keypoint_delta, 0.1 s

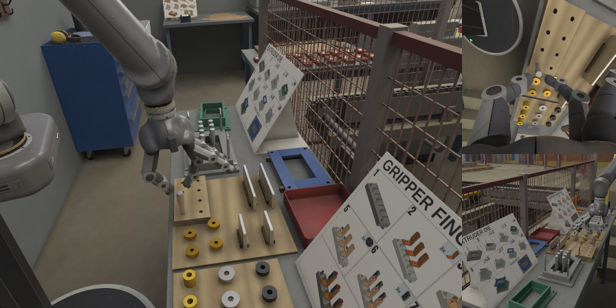R -142 440 594, 5 100 3, 91 -6 40, 21, tips 0 -23 176, 30 125 157, 0 21 178, -30 125 157. Base. Camera 1427, -2 53 85, 100 4 0

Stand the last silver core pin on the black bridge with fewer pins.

R500504501496500497504500501t500500500i500499500m500500500r500500500 B500500500
